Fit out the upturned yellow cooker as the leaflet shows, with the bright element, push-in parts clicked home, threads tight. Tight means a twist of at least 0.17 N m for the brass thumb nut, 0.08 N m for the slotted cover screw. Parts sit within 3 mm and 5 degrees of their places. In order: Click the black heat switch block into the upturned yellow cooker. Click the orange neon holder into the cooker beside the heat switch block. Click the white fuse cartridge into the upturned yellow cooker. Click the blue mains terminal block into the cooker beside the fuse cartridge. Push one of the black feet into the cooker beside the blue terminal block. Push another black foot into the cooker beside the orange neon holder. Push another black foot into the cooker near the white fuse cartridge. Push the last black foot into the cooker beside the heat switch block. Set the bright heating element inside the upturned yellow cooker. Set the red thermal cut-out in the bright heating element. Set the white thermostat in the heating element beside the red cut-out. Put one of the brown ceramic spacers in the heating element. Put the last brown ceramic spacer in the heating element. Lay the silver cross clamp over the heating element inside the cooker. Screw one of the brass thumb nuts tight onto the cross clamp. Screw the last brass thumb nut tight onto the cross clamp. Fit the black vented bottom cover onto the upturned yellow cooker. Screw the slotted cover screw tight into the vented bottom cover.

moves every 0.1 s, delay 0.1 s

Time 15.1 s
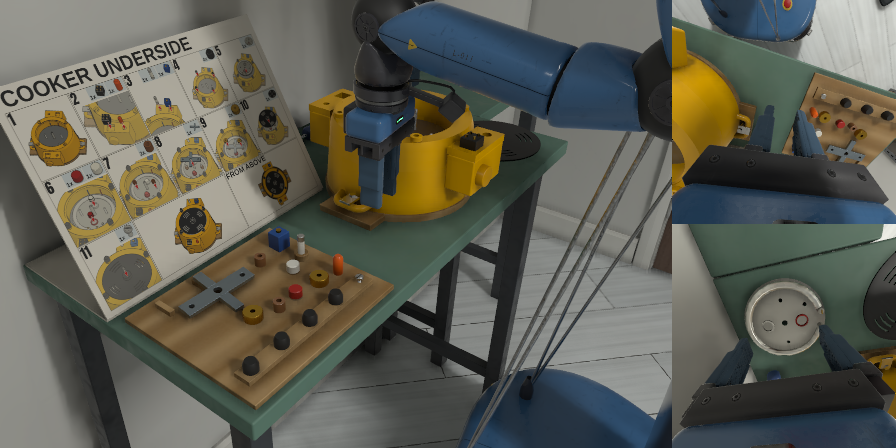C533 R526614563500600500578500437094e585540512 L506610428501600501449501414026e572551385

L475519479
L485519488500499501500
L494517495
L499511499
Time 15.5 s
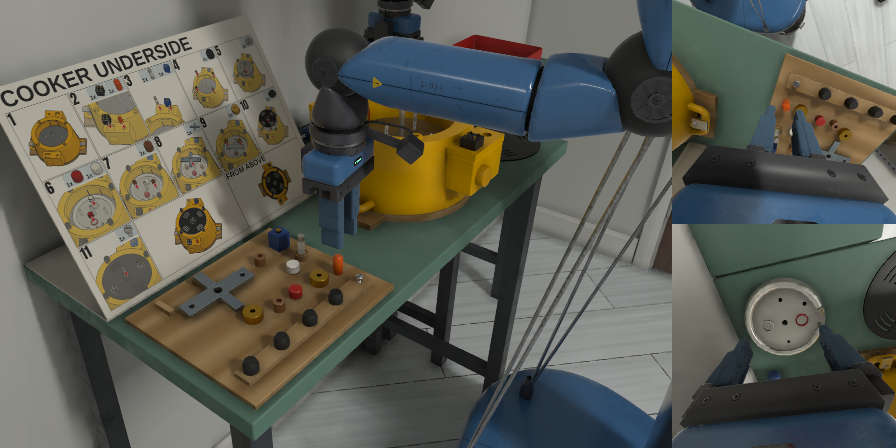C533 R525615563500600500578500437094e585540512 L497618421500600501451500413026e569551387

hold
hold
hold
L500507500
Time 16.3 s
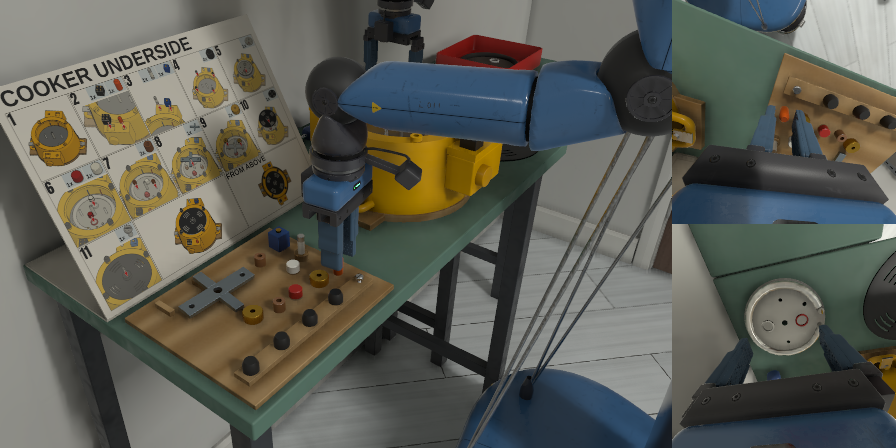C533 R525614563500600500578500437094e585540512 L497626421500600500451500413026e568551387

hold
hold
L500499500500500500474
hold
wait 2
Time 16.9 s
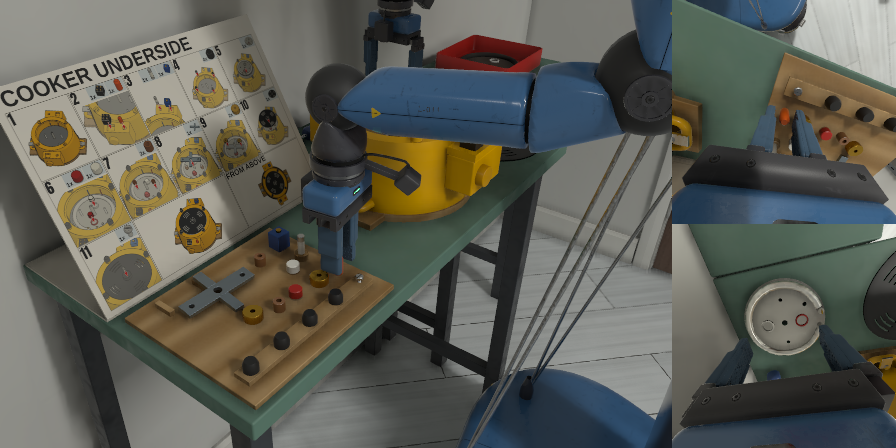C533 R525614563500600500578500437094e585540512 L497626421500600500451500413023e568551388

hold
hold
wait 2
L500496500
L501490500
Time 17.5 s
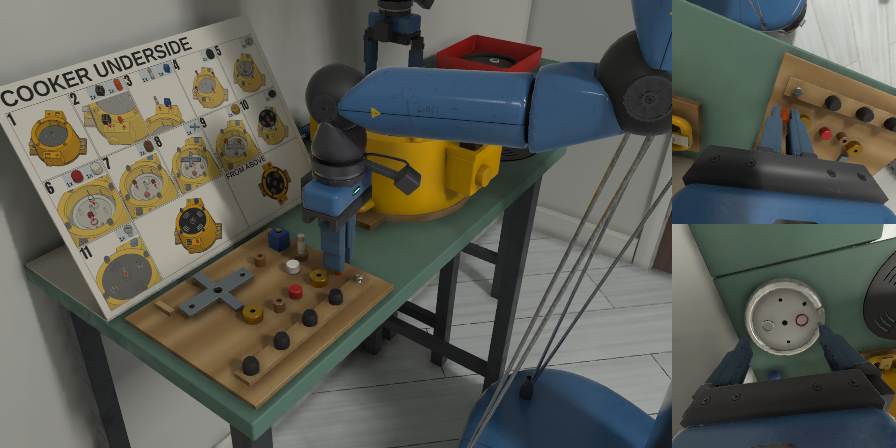C533 R525615563500600500578500437094e585540512 L497626421499600500451500413012e568551387

L504479503
L509470508500501499500
L520470517500503499500
L529475525500504500500
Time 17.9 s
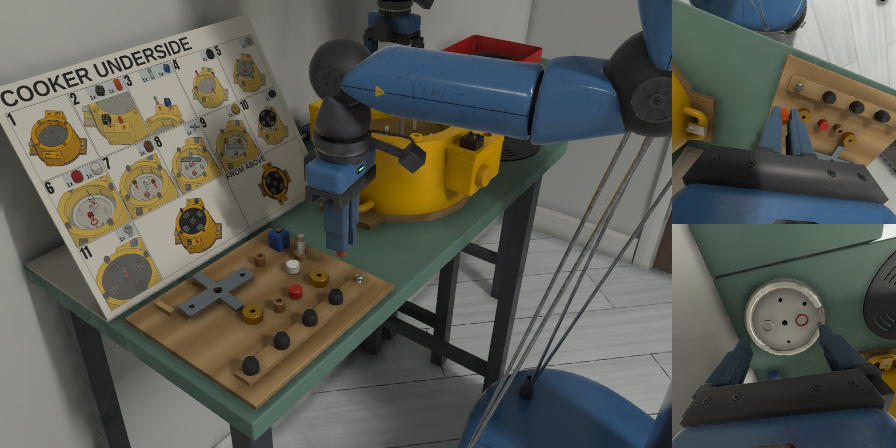C533 R525615563500600500578500437094e585540512 L500616424500600500450500414012e571551386

L533478528500505500500
L534478529500505499500
L534478530500504499500
L534478530500505499500
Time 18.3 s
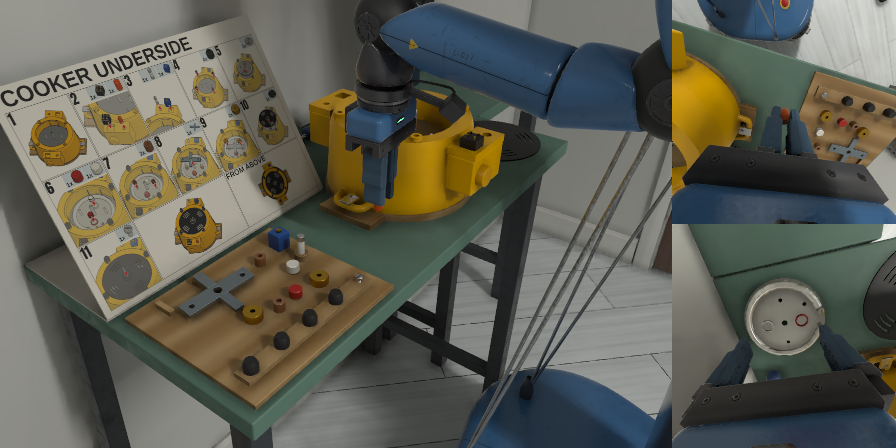C533 R526614563500600500578500437094e585540512 L514605436499600500444499417012e574551382

L533478529500505499500
L533478529500504499500
L534478530500504499500
L534480530500505499500
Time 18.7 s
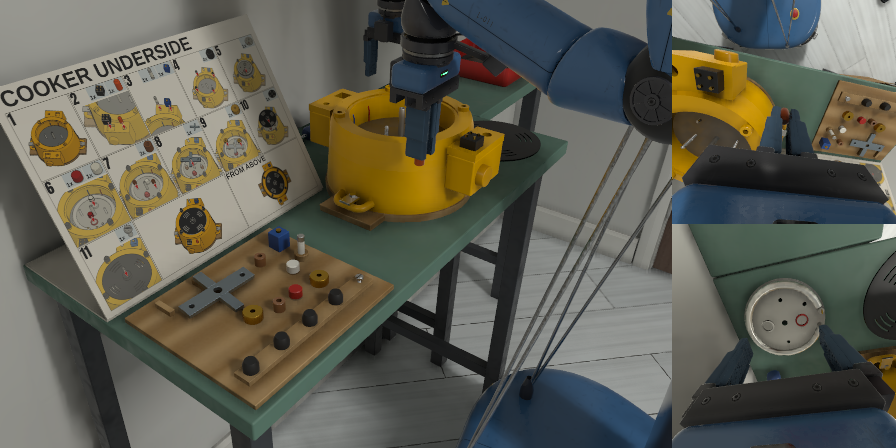C533 R525614563500600500578500437094e585540512 L529596449500600499438499421012e571551383

L535486531500505499500
L537493533501505500500
L536498533501505500500
L534502530500504499500
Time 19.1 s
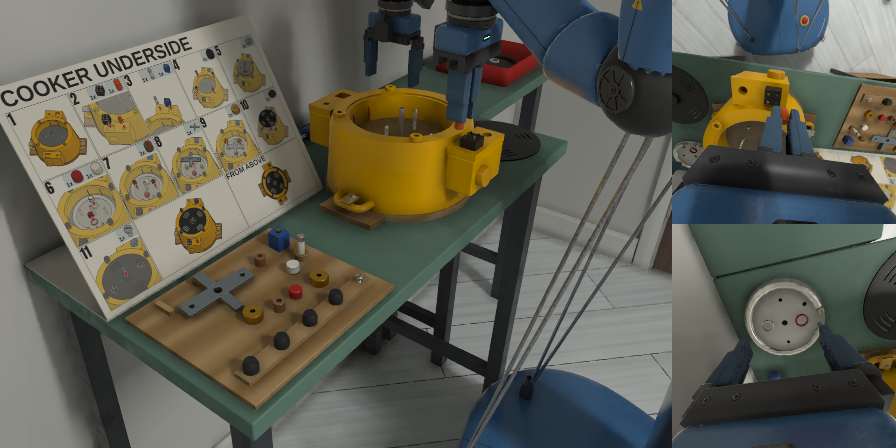C533 R525615563500600500578500437094e585540512 L545591463499600500432499426012e568551389

L524509521500503499500
L514514512
L506514506
L502510502
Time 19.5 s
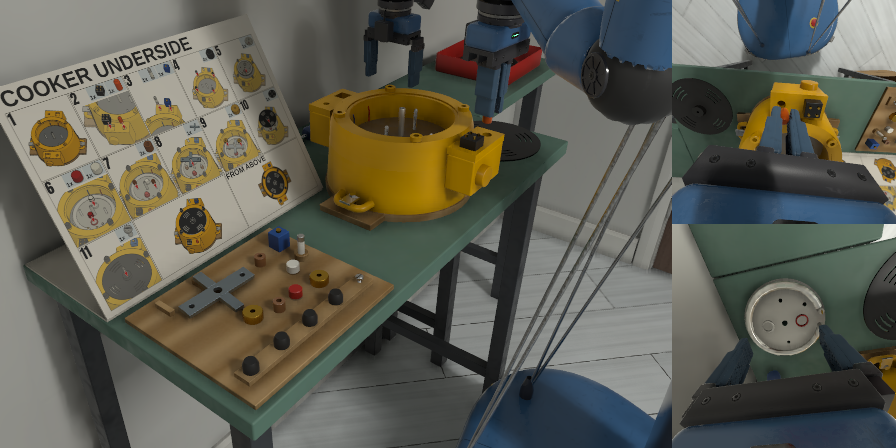C533 R526615563500600500578500437094e585540512 L554595471500600500430500429012e567551393

L500505500
hold
hold
L501502499501500500500
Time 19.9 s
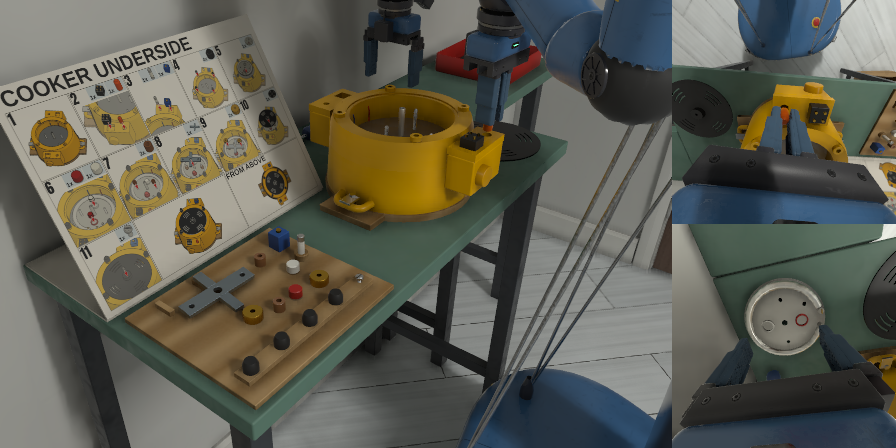C533 R525614563500600500578500437094e585540512 L554597471500600500430500429012e567551393

L501505499
L500507499501500500500
L500507500
L500505500
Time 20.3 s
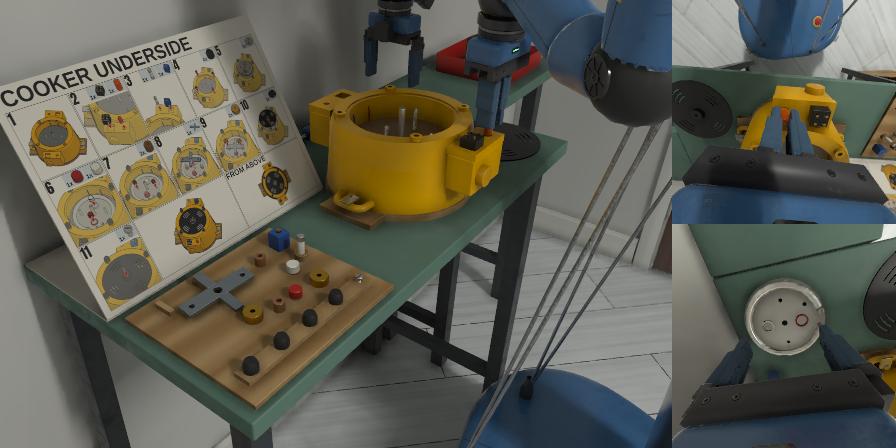C533 R525614563500600500578500437094e585540512 L554599471500600501430501429012e568551392

hold
hold
L500507500
L500512500
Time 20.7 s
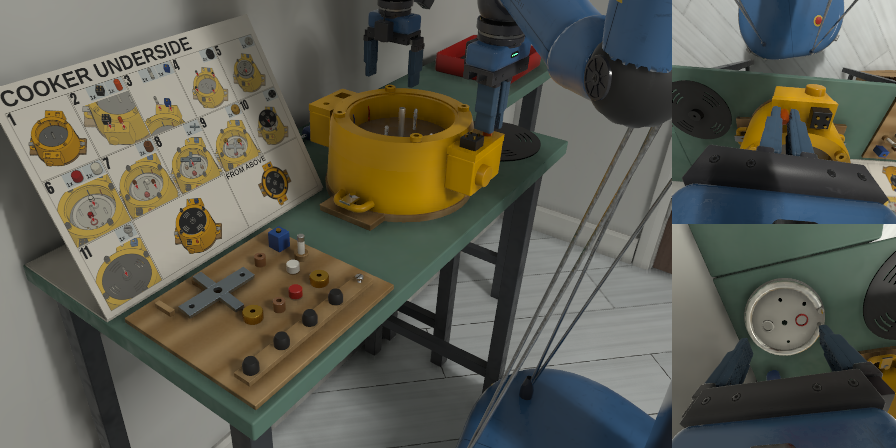C533 R526614563500600500578500437094e585540512 L554600471500600501430501429012e568551392

L500514500
L500513500
L500514500
hold
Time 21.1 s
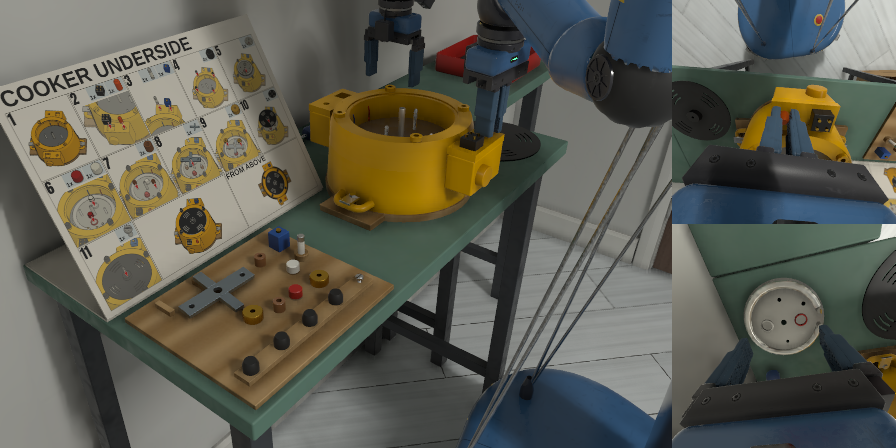C533 R526614563500600500578500437094e585540512 L554601471499600502430501429012e568551392

hold
L500506500
L500500500
L500498500
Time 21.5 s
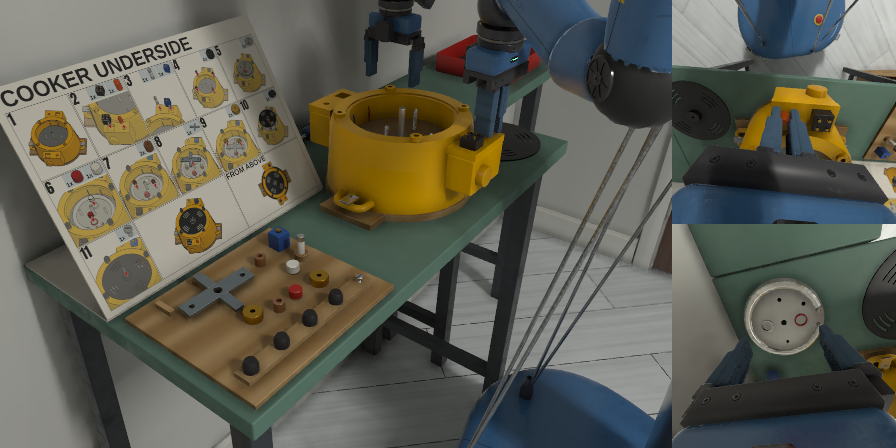C533 R526615563500600500578500437094e585541512 L554601471500600502430501429012e568551391

hold
R501499499
hold
hold
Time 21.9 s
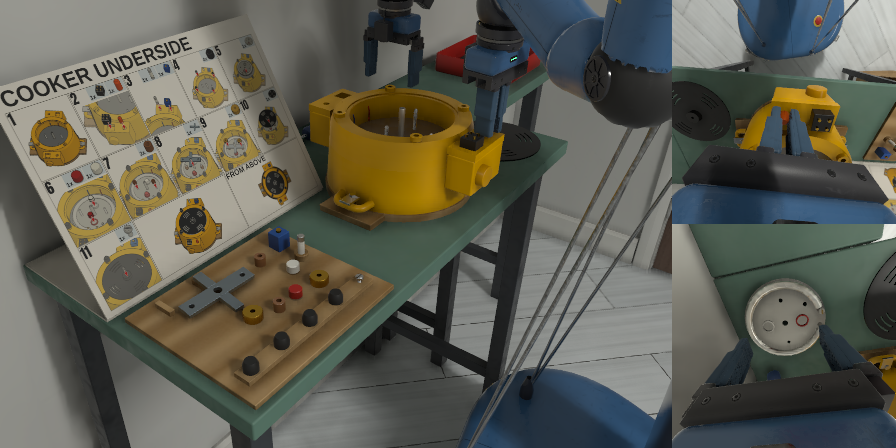C533 R526614563500600500578500437094e585541512 L554601471500600501430501429012e568551392

L500499500
L500499500500500500510
hold
hold
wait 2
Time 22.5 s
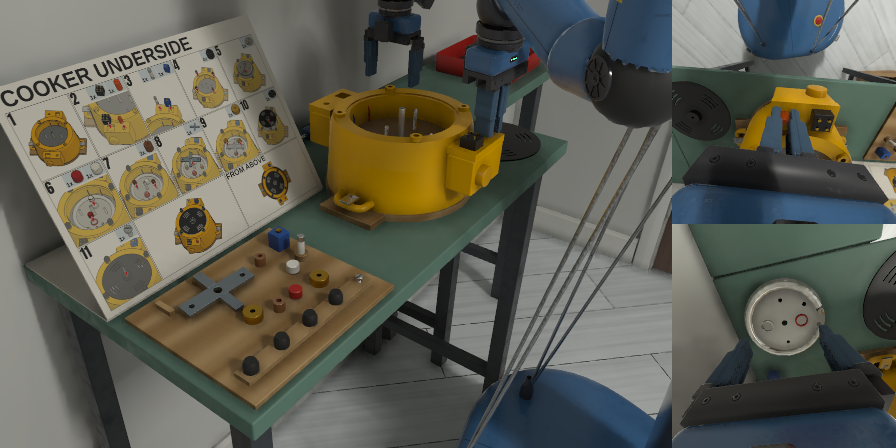C533 R526614563500600500578500437094e585540512 L554601471500600501430501429018e568551392

hold
L500499500
L500489499
L496480497
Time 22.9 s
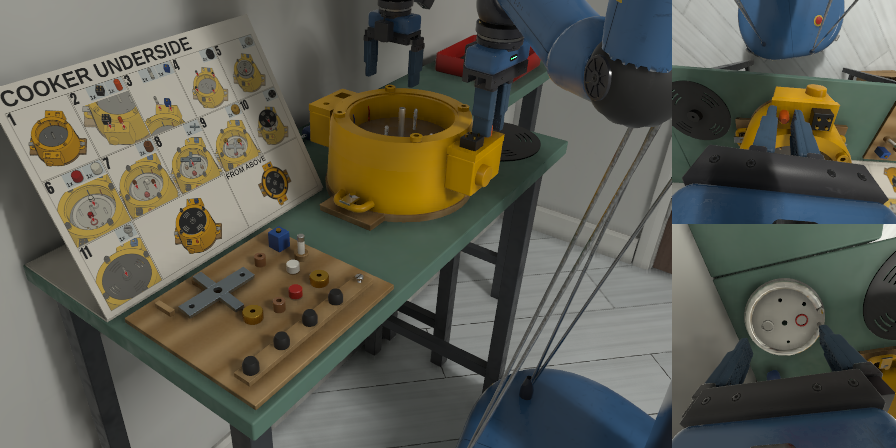C533 R526615563500600500578500437094e585540512 L554599470500600501430501429022e568551392

L483481490500498500500
L469488481500496500500
L460496476500496500500
L457501474499496500500
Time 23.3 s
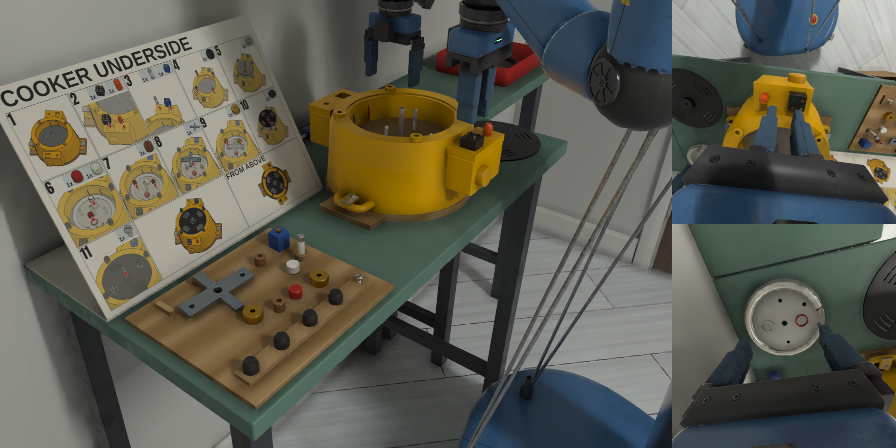C533 R526614563500600500578500437094e585540512 L539593462500600502434502425022e568551389

L457503474499496501500
L457504474499496501500
L457506474500495501500
L457510475500495501500
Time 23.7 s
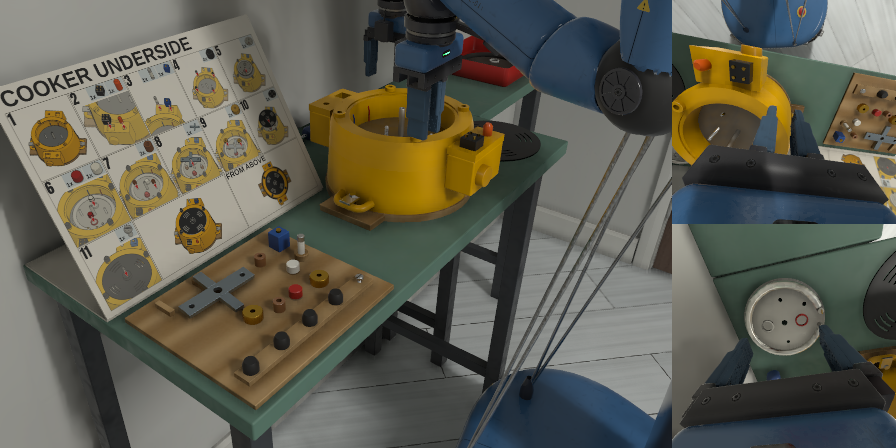C533 R526614563500600500578500437094e585540512 L522595452500600501438501421022e568551387

L458516475499496500500
L459519476499496500500
L459520476499495501500
L459520476499495501500
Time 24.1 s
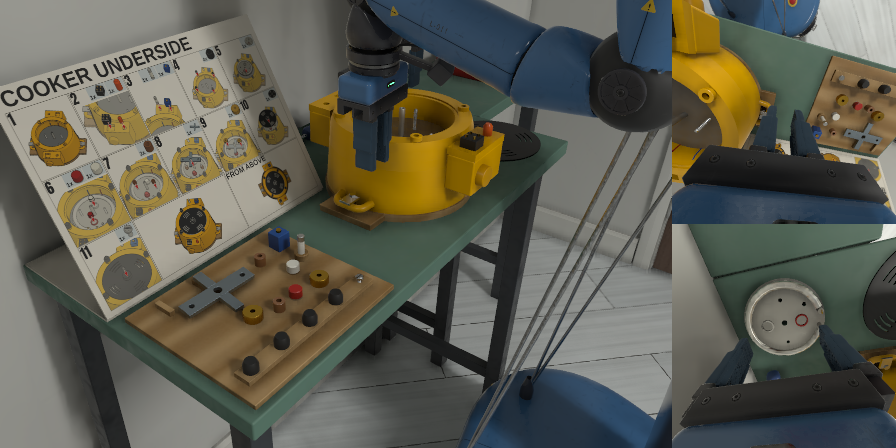C533 R526614563500600500578500437094e585540512 L504603441501600501444501417022e565551390

L460521476500496501500
L462520477500496501500
L468519481499496501500
L476518487499497501500
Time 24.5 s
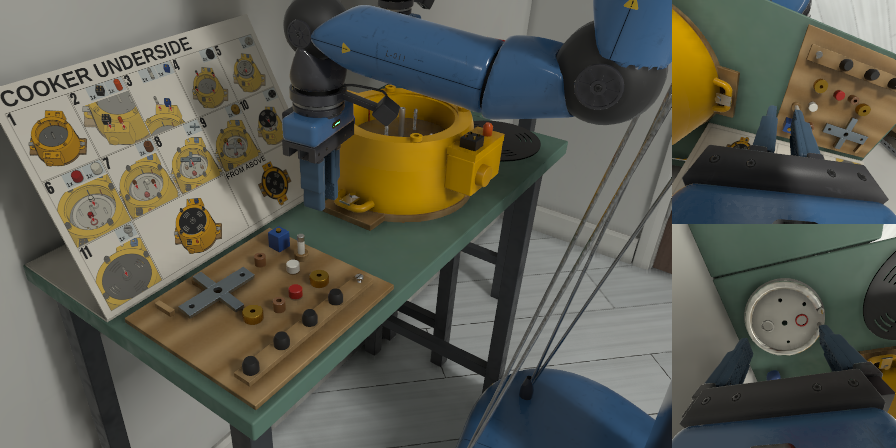C533 R526614563500600500578500437094e585540512 L488612432500600500449500414022e558550393

L486518493
L495516497
L499509499
hold
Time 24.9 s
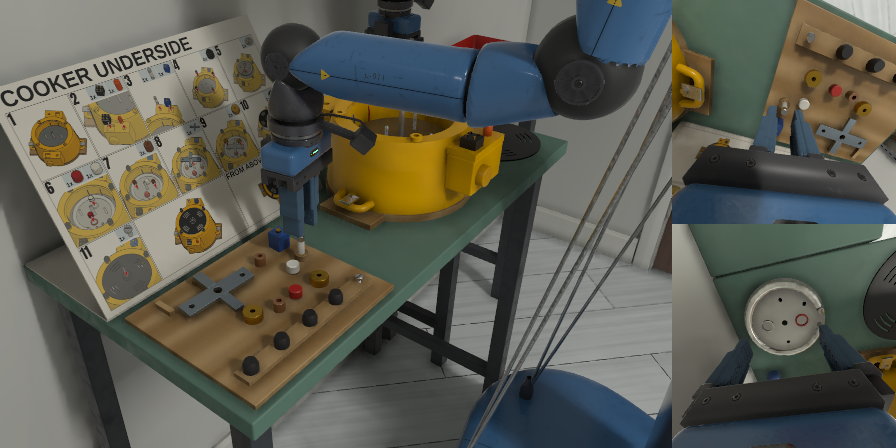C533 R526615563500600500578500437094e585540512 L484618430500600500450500413022e555550394

hold
L500508500
L499516500
L500515500
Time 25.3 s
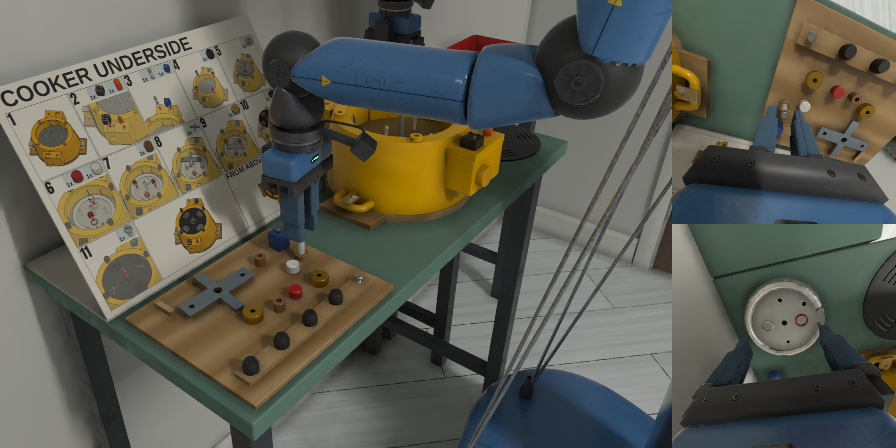C533 R526614563500600500578500437094e585540512 L484622430500600500450500413022e555550394

L500510499
L500505499
hold
hold
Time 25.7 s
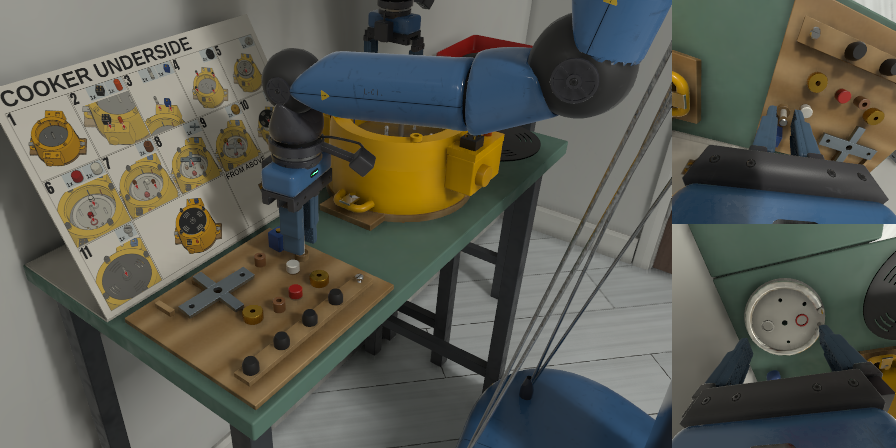C533 R526614563500600500578500437094e585540512 L484625429500600500450500413022e554550394

L501500500500500500478
hold
hold
hold
hold
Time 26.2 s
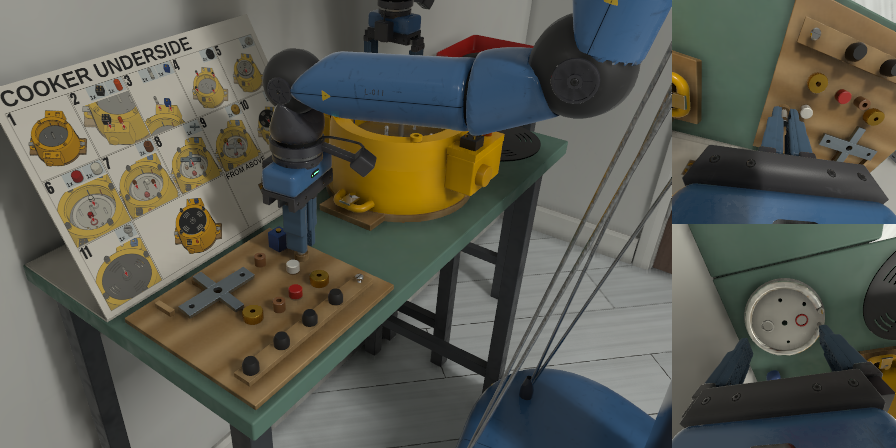C533 R526615563500600500578500437094e585540512 L484625429500600500450500413009e554550394

hold
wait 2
L500493500
L500485501
L500474504
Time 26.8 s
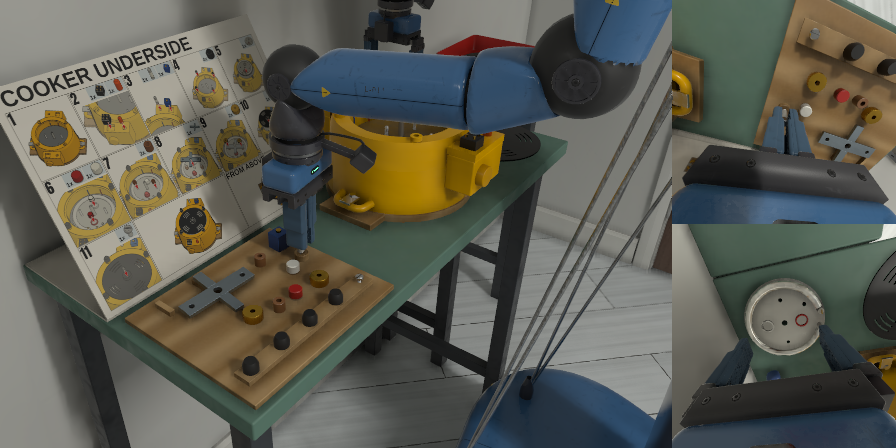C533 R526615563500600500578500437094e585540512 L484620430500600500450500413008e555550394

L501465509500501500500
L503466524500504500500
L505472540500507499500
L505476547500508499500
